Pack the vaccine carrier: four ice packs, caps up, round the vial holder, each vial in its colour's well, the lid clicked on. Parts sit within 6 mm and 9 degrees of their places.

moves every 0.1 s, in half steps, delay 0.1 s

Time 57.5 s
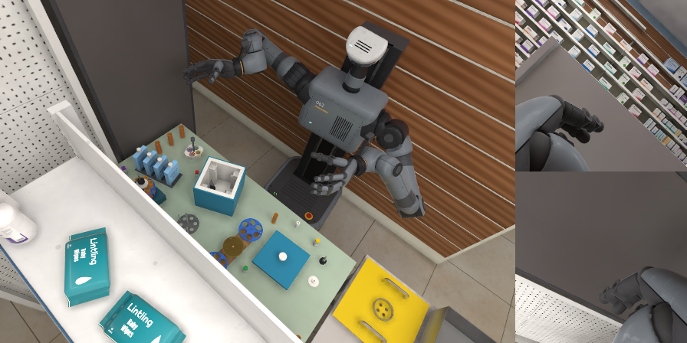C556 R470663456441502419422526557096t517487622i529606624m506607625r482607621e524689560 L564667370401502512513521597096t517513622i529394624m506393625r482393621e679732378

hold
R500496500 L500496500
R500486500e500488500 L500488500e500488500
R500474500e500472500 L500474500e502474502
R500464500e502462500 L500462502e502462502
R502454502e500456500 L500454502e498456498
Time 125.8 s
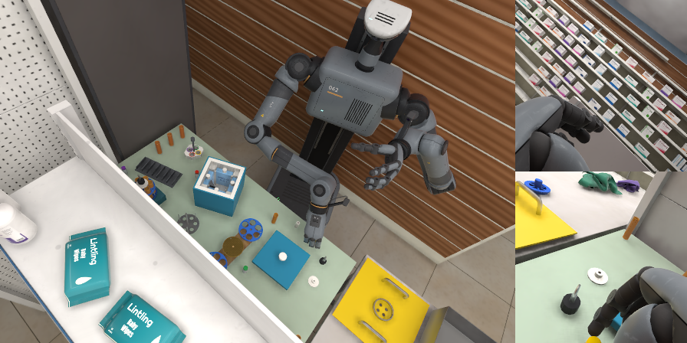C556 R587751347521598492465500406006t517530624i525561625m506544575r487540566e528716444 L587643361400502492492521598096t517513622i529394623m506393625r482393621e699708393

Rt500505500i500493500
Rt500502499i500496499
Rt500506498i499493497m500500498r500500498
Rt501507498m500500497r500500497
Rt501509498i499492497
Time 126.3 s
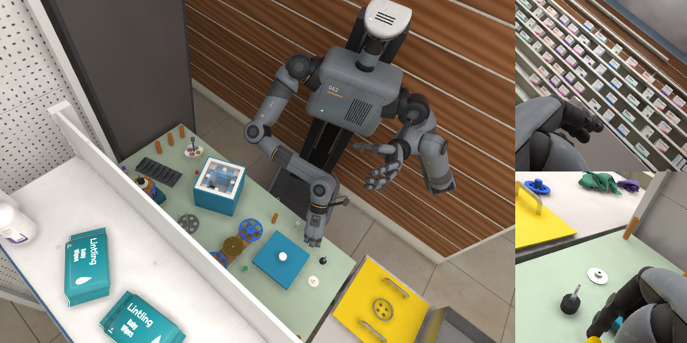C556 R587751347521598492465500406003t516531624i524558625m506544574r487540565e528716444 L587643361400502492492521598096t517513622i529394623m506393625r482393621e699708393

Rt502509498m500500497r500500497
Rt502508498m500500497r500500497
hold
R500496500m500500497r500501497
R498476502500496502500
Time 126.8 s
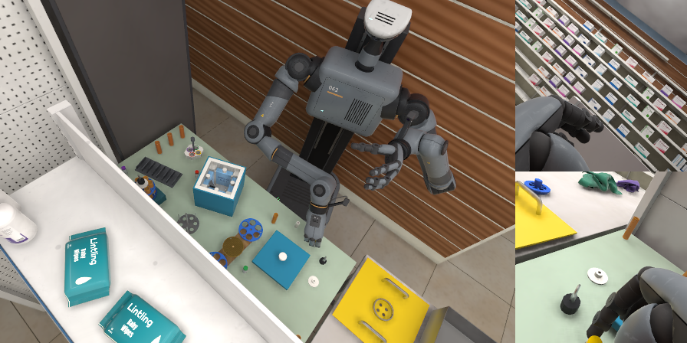C556 R587751347521598492465500406002t516532624i524558625m506544569r487541561e528716444 L587643361400502492492521598096t517513622i529394623m506393625r482393621e699708393

R496452506500490502500
R490440523500480500500m500500498r500501499
R479440542500468500500
R468452557500462500500
R463466567502462500500
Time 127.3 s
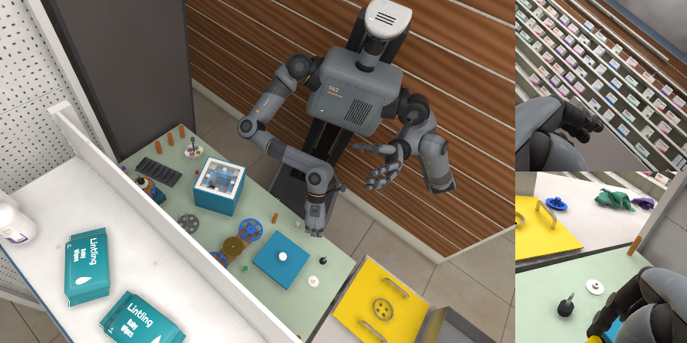C556 R583737355521598496487499401002t516532624i524558625m506544566r487542559e517711449 L587643361400502492492521598096t517513622i529394623m506393625r482393621e699708393

R464480571502462498500e433472564
R462488573502460498500
R460494575502460500500
R460496575502462500500
R462500573502462500500
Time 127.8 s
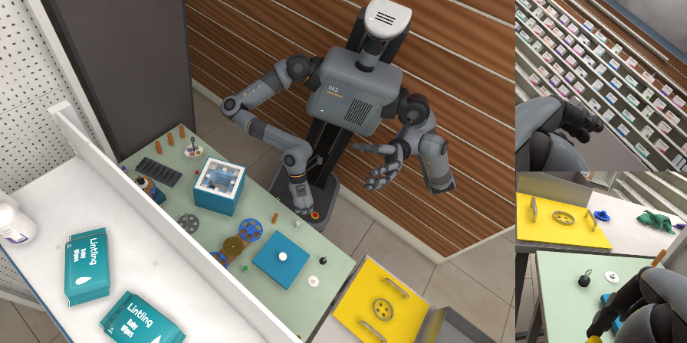C556 R572734375521598504523499403002t516532624i524558625m506544566r487542559e501702468 L587643361400502492492521598096t517513622i529394623m506393625r482393621e699708393

R462502573502460500500
R460502575502460500500
R460502575502462500500t503508498
R458502574502462500500
R454504572504462500500
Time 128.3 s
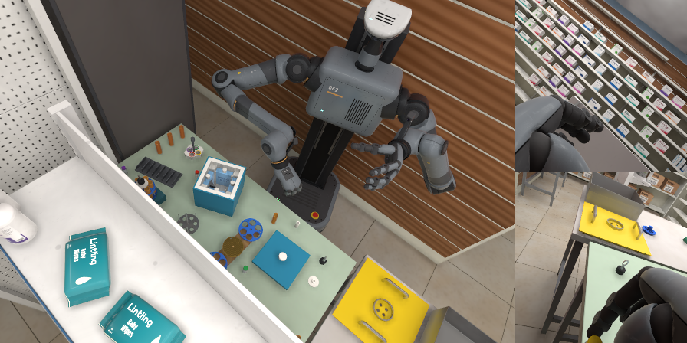C556 R562734393518598511553500415003t516532624i524558625m506544566r487542559e492690483 L587643361400502492492521598096t517513622i529394623m506393625r482393621e699708393

R451504568504462500500
R449504566502462498500
R443502563502460498500
R438502559502460500500
R436504555502462500500
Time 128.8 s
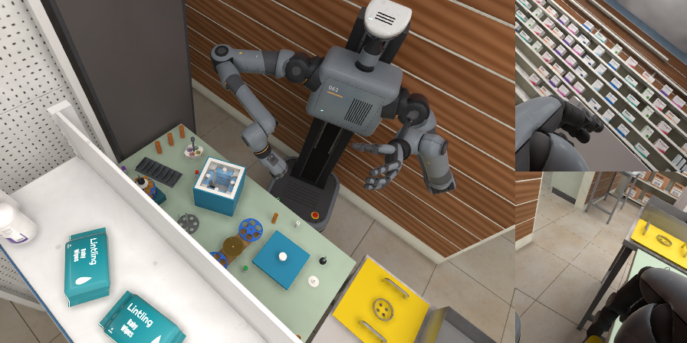C556 R546735413512598517582500443003t517532624i524558625m506544566r487542559e490670499 L587643361400502492492521598096t517513622i529394623m506393625r482393621e699708393

R434506551504462500500
R430504548504462500500
R427504544502462500500
R425504540502462500500
R423504536502460500500
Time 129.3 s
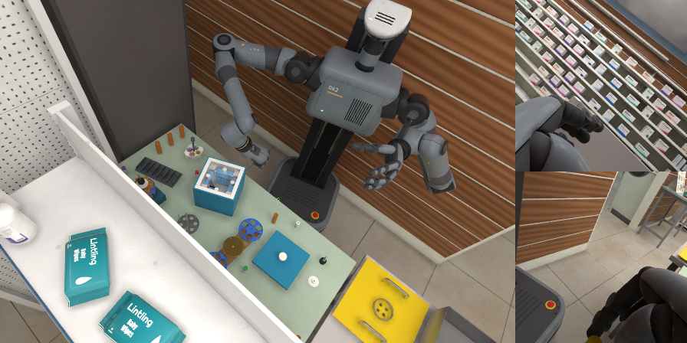C556 R529736425506598520596500471003t517532624i524558625m506544566r487542559e490665503 L587643361400502492492521598096t517513622i529394623m506393625r482393621e699708393

R418506533502460500500
R418506529502462500500
R418506527502462500500
R418506525502462502500
R418506525502462502500
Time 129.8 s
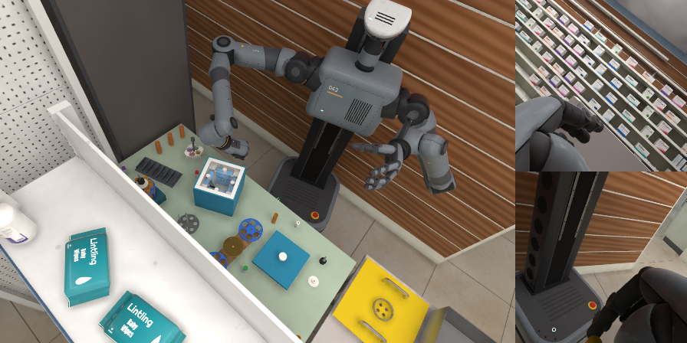C556 R505737434498598521599500511003t517532624i524558625m506544566r487542559e490667501 L587643361400502492492521598096t517513622i529394623m506393625r482393621e699708393

R416508525502462502500
R416508525502462502500
R418506527502462502500
R418506527502460502500e497496486
R418506525502460502500e494484480
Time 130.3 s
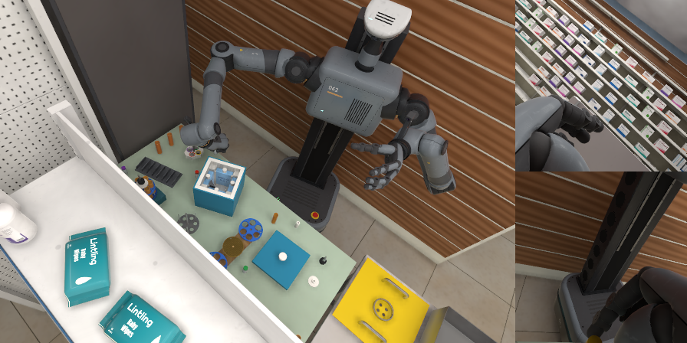C556 R483739440490598519589500546003t517532624i524558625m506544566r487542559e489670498 L587643361400502492492521598096t517513622i529394623m506393625r482393621e699708393

R428504522502462502500e494478480
R441506519502464500500
R459516513500474500500
R477524510500484502500
R490518505500492502500
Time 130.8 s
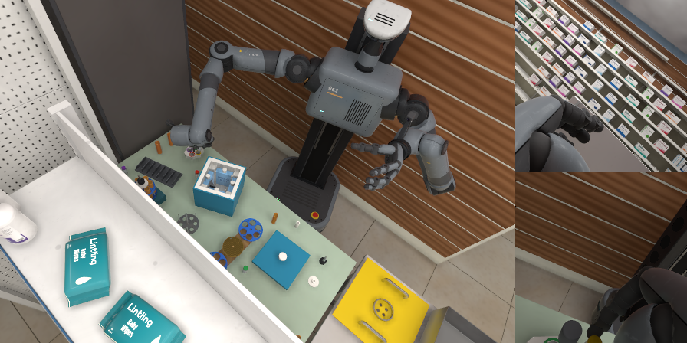C556 R469742444486598516574500567003t517532624i524558625m506544566r487542559e489668495 L587643361400502492492521598096t517513622i529394623m506393625r482393621e698708393

hold
hold
hold
R500500502t503508498
R500504502
R500508502
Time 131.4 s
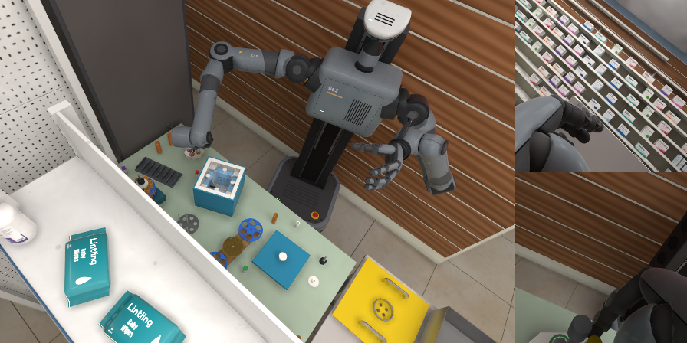C556 R469744445484597516572500569003t517532624i524558625m506544566r487542559e489669495 L587643361400502492492521598096t517513622i529394623m506393625r482393621e698708393

R498512504
R498512504
R500510502
R500510500
R500510500
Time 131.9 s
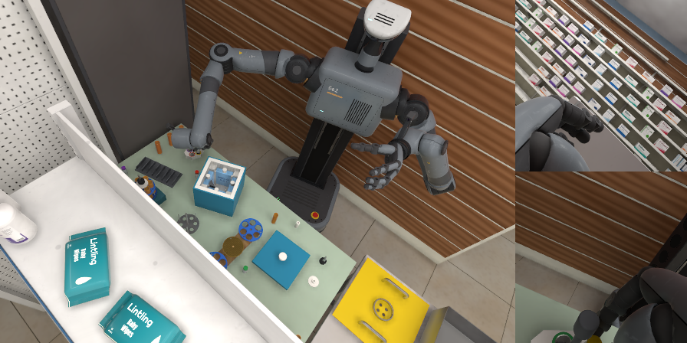C556 R468747445485597516572500569003t517532624i524558625m506544566r487542559e489670495 L587643361400502492492521598096t517513622i529394623m506393625r482393621e698708393

R500512500
R500512500
R500510500
R500510500
R500512500
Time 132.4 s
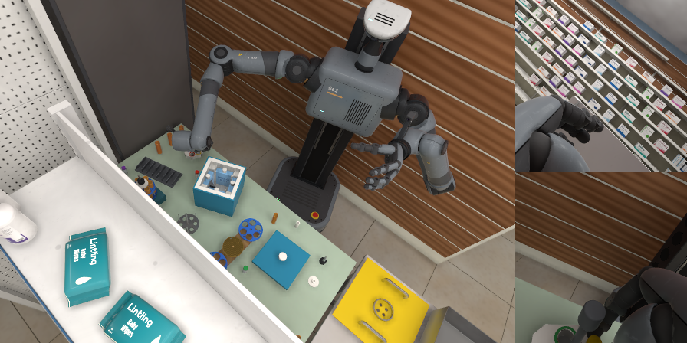C556 R468750445484597516572500569003t517532624i524558625m506544566r487542559e489672494 L587643361400502492492521598096t517513622i529394623m506393625r482393621e698708393

R500510502
hold
R500500500
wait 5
Rt502507499i499493498
Rt501503499i500497499
Rt500499500i500501500
hold
Rt500498500i500502500
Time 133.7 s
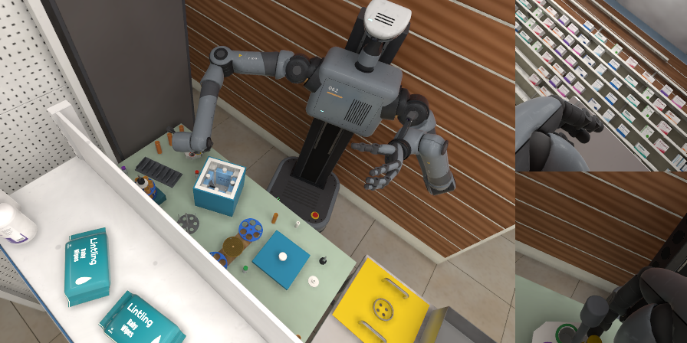C556 R468751445484597516572500569005t517531624i525560625m506544566r487542559e489673494 L587643361400502492492521598096t517513622i529394623m506393625r482393621e698708393

R502500500t500498500i500502500
Rt500495500i500505500
R500500500i501506500m500500504r500499504
Rt500498500m500500506r500499505
Rm500500506r500499505
Rm500500505r500499504
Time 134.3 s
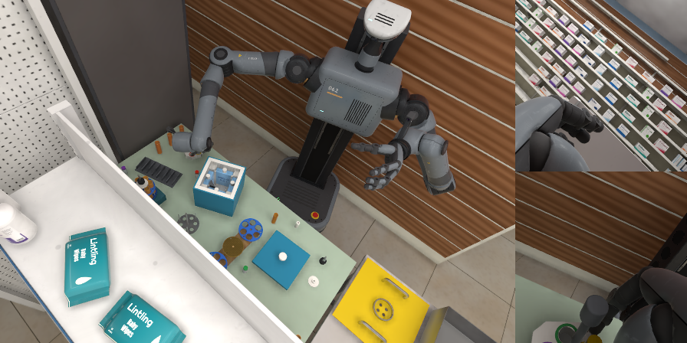C556 R468751445484597516572500569012t517526624i525566625m506544570r487541563e489673494 L587643361400502492492521598096t517513622i529394623m506393625r482393621e698708393

Rr500499503
Ri500499500m500500502
hold
Rm500500501r500500501
R500498500i500500499
R504484498t500494500i501506500
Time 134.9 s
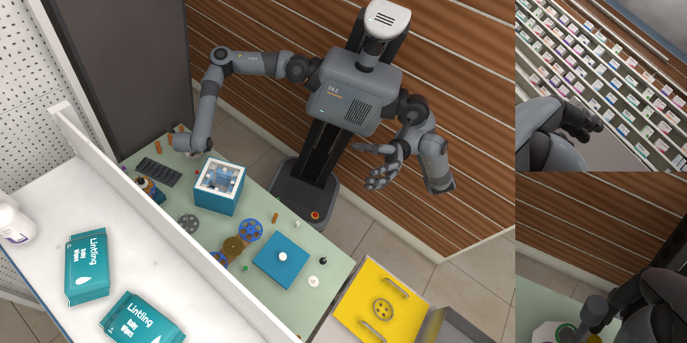C556 R468751445484597516572500569012t517526624i525566625m506544575r487540566e489673494 L587643361400502492492521598096t517513622i529394623m506393625r482393621e698708393

R510466497t500492500i501509500
R507468491500510500500
R501484486500522500500
R497498482500530500500
R494500480500536500500
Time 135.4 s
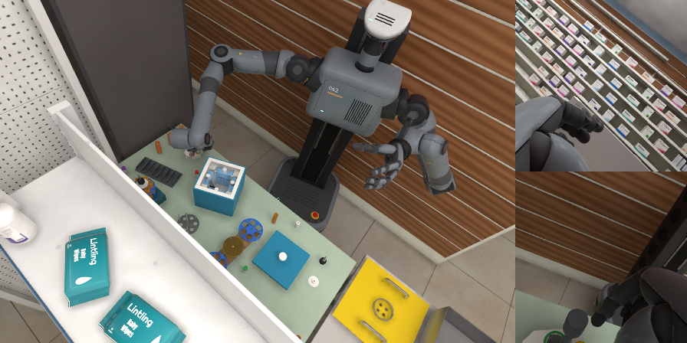C556 R469746442487597518581500558024t517519624i526574625m506544575r487540567e489671493 L587643361400502492492521598096t517513622i529394623m506393625r482393621e698708393

R494500480500538500500
R496500480500538500500
R496498480498538500500
R496498480498538500500
R495498482500538500500
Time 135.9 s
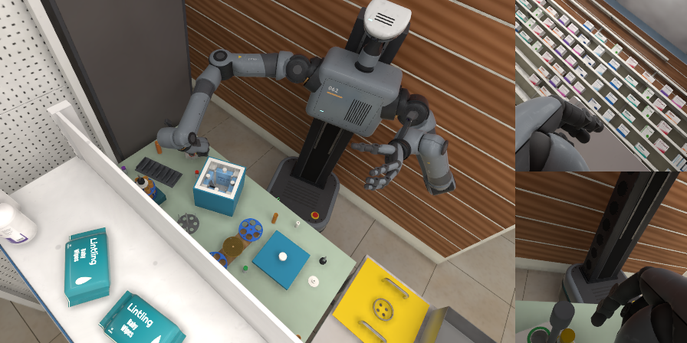C556 R468746438493597521596500529024t517519624i526574625m506544575r487540567e488674490 L587643361400502492492521598096t517513622i529394623m506393625r482393621e698708393

R495498482500538500500
R497498482498538500500
R497498484498538500500
R497498484500536500500
R497498482500536500500
